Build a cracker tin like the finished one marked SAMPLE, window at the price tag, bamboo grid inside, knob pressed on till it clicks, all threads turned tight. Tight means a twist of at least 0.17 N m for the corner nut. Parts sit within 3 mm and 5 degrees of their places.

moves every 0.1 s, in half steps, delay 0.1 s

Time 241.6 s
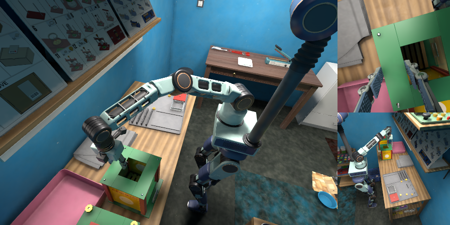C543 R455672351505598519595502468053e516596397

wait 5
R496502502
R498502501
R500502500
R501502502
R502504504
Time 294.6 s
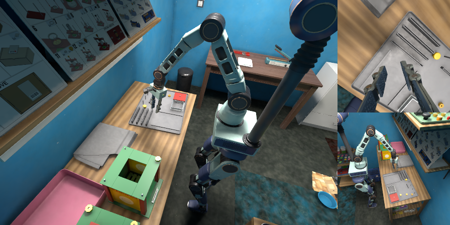C543 R491691471490599508441488580037e546555440

R490530628498552508500
R490528624498552508500
R489528627499552510500
R491528626497552511500e485550565
R490530628497554511500e487556568
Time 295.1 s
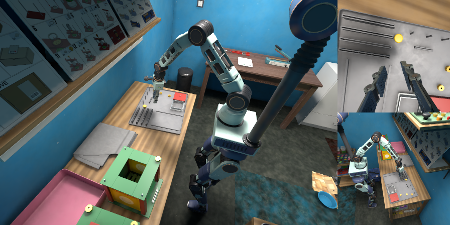C543 R489699506487599511488488598037e539568457

R489530627497552511500
R489530627497552511500
R491530626495552512500
R491528626495552512500
R489526619495548512500
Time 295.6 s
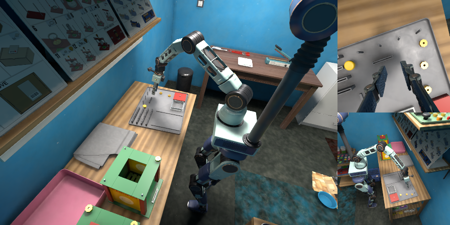C543 R486707541484598513538494592037e535589475

R490524608497544511500
R493518579498532508500
R493512547499520507500
R495504521502510504500
R497500506
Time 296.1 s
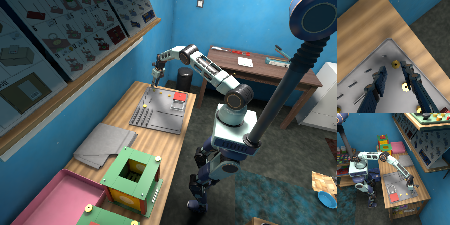C543 R485712562481597515564501577037e536605484

hold
hold
R501510497500510500500
R503522496500520500500
R503532496500516500500
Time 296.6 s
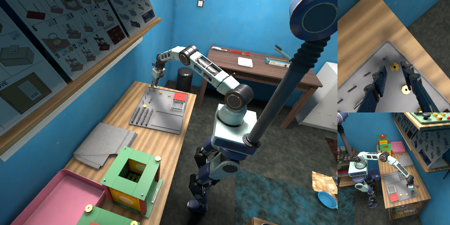C543 R485714563482597516569500573037e535606483

R502532499500508500500
R500520500
hold
hold
hold
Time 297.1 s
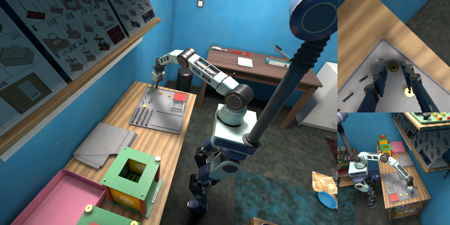C543 R485719562483597517573500569037e534609483

hold
R500504500
R500506500
R500508500
R501508502
R503510501
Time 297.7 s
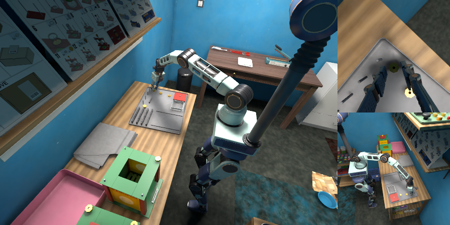C543 R485720562483597517573500569037e534610483

R502510499
R500510500
R500508500
hold
hold
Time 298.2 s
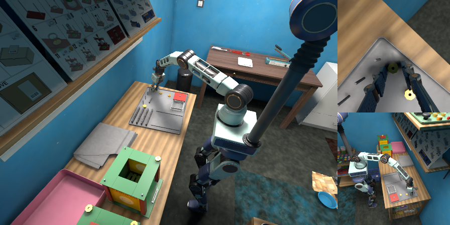C543 R485723562483597517573500569037e534612484

hold
R500500500500500500473
hold
hold
hold
hold
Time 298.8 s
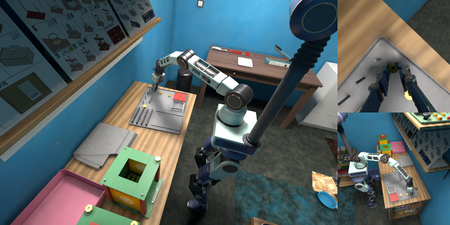C543 R485723562483597517573500569023e534612484

hold
hold
hold
R500478500500498500500
R498456492502492499500
R490448453505460493500
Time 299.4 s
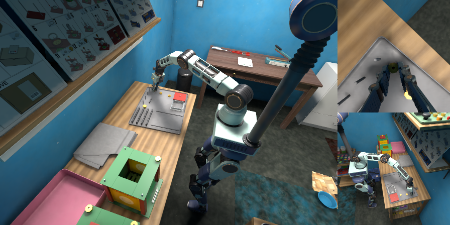C543 R485720562483597518572500570022e534607483

R485456408511426487500
R481458385512408484500e505404454
R481460381512404484500e511414458
R480462379512402484500e513424457
R479462377512400484500
